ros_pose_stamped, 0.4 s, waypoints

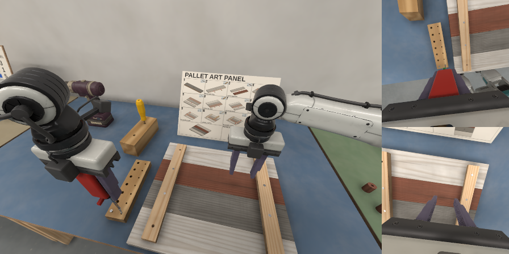R 439 -166 88, 0 0 -100, -21 -98 0, 54. L 337 205 158, 0 0 -100, -21 -98 0, 42. Base. Head 0 40. Camera 155 0 516, 77 0 -64, 0 -100 0
right_pose: {position: {x: 0.4395, y: -0.1663, z: 0.0879}, orientation: {x: 0.994, y: -0.106, z: 0.001, w: 0.000}}
right_gripper: {position: 0.0543}
left_pose: {position: {x: 0.3372, y: 0.2049, z: 0.1579}, orientation: {x: 0.995, y: -0.104, z: 0.002, w: 0.001}}
left_gripper: {position: 0.0418}
base: {forward: 0.0000, left: 0.0000, turn_left: 0.000}
head: {pan: -0.001, tilt: 0.699}

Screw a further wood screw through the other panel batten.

right_pose: {position: {x: 0.4394, y: -0.1664, z: 0.0879}, orientation: {x: 0.994, y: -0.106, z: 0.001, w: -0.001}}
left_pose: {position: {x: 0.3922, y: 0.1716, z: 0.1956}, orientation: {x: 0.995, y: -0.105, z: 0.002, w: 0.000}}
left_gripper: {position: 0.0319}
head: {pan: -0.002, tilt: 0.699}
